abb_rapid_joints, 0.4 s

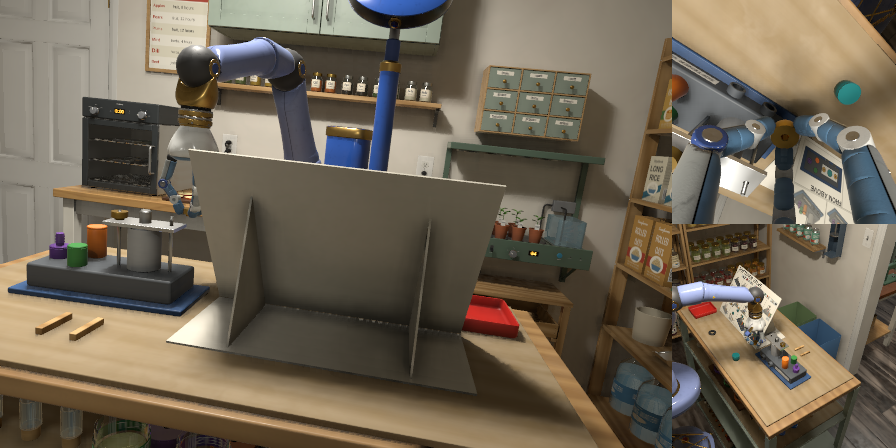R joints 9 16 16 89 -5 75 -110, 509 27 153, 1 0 -100, -46 89 -1, 20, tips 0 -18 146, 16 9 147, -16 9 146. Torso joints 499. Base. Camera 1144 658 313, -87 -45 -18, -47 88 11
MoveAbsJ [9.0,16.2,15.8,89.3,-4.7,74.8,-110.3], vmax, fine, tool0;
g_MoveTo 20.4;
Set_thumb [0.0,-17.6,146.1];
Set_index [16.1,9.3,146.8];
Set_middle [-16.0,9.3,145.9];
Set_torso [498.7];
Set_base [0.0,0.0,0.0];

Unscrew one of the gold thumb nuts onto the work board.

MoveAbsJ [6.8,11.3,9.3,101.5,-2.2,67.3,-68.9], vmax, fine, tool0;
g_MoveTo 5.9;
Set_thumb [0.0,-8.9,142.4];
Set_index [2.4,0.3,138.9];
Set_middle [-6.2,5.0,141.4];
Set_base [-0.1,0.0,0.0];
